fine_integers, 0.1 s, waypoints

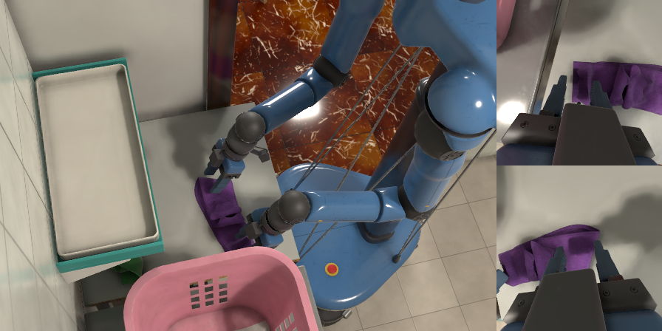R 488 1 896, 43 14 -89, 7 -99 -12, 48. L 448 193 894, 47 -1 -88, 11 -99 6, 42. Base. Camera 680 728 2514, -16 -41 -90, -97 24 6
48821,134,89622,-29325,-687,-6666,4828,44839,19327,89398,30101,1831,7467,4154,0,0,0

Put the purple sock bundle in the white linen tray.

48779,-219,87341,-29023,-706,-7187,4828,46496,18867,87340,29980,1917,7512,4154,-60,-4,-1
